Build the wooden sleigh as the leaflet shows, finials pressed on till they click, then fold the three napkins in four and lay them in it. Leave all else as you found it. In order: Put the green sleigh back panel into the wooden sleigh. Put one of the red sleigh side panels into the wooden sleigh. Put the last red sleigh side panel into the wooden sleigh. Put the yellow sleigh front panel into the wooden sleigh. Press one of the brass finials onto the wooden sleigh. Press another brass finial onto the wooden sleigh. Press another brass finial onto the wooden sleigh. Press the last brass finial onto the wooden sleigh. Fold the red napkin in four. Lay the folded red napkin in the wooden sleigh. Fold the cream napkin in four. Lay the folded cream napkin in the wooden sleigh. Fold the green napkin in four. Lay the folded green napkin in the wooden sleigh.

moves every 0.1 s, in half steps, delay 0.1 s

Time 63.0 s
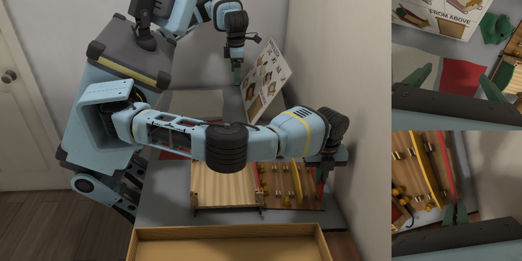C535 R580668414505600499599495491005e507604384 L529629523500600500499500400110e503579596

hold
hold
R500486500
R499470501
R497450500
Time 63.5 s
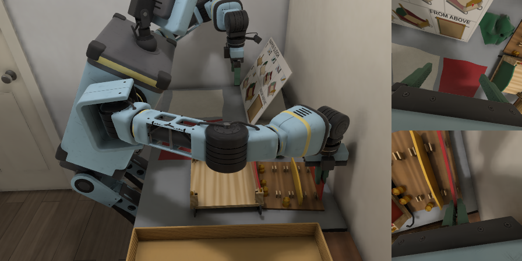C535 R580665414505600499599495491005e507603384 L529629523500600500499500400110e503579596

R493438502501498501500
R482434507501490501500
R465438513500482503500e484464485 Le500500500
R451446519499472504500
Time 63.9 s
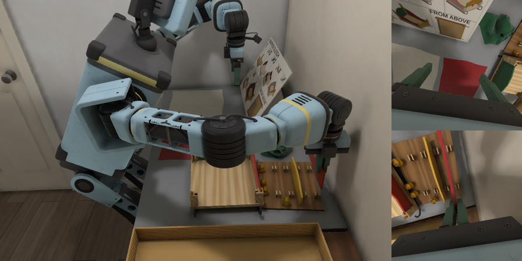C535 R577653415505600500600495496005e504596381 L529629523500600500499500400110e503579596

R441454523500466506500
R440462525500464506500
R444466523500464506500
R455478520501462504500
